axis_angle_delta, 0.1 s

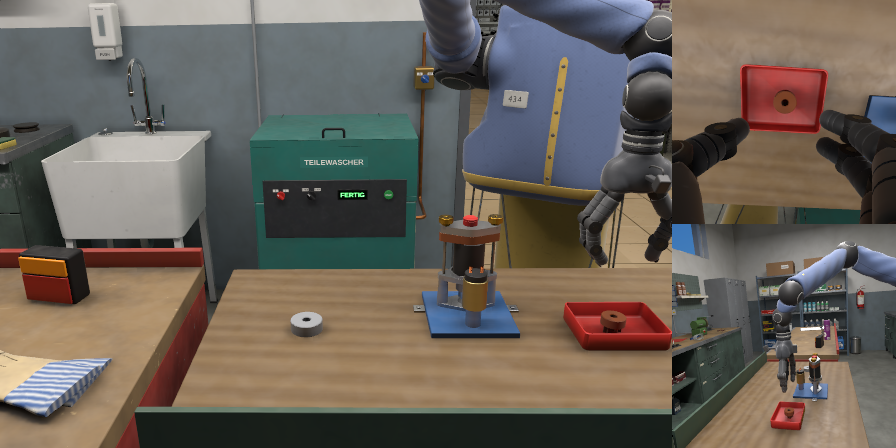R 611 307 164, 0 0 -100, 53 -85 0, 70, tips 0 -47 177, 15 45 178, -15 46 178. Base. Camera 1693 438 578, -78 -53 -34, -56 83 -2

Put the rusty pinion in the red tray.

done
